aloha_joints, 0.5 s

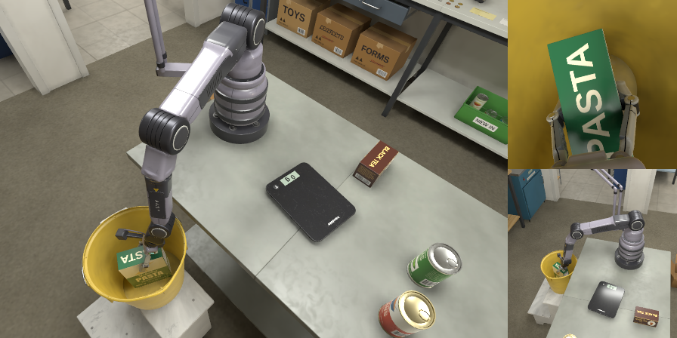R joints 28 95 72 -112 21 -26, 419 -294 682, 13 -44 -89, -95 -31 1, 54. Camera 768 -26 1609, -60 7 -80, 4 100 6
[0.483, 1.666, 1.264, -1.950, 0.364, -0.457, 0.59]

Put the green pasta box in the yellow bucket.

[0.483, 1.704, 1.216, -1.925, 0.359, -0.482, 0.49]
